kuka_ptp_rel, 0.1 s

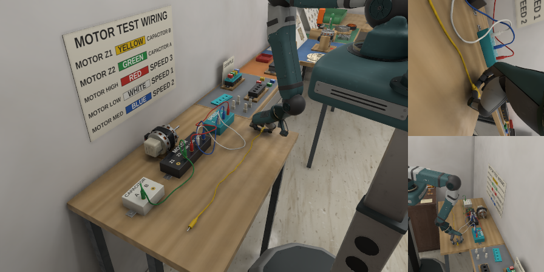R joints 15 86 121 -72 -41, 404 -101 839, 14 -45 -88, 96 30 0, 1, tips 18 35 106, 19 58 107, 7 43 70. Torso joints 891. Camera -113 794 1492, 57 -60 -56, -72 -69 0

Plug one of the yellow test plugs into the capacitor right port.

GRIP(0.0)
SET_thumb({thumb_x 0.2, thumb_y 1.2, thumb_z -0.6})
SET_middle({middle_x 0.0, middle_y 0.0, middle_z -1.5})
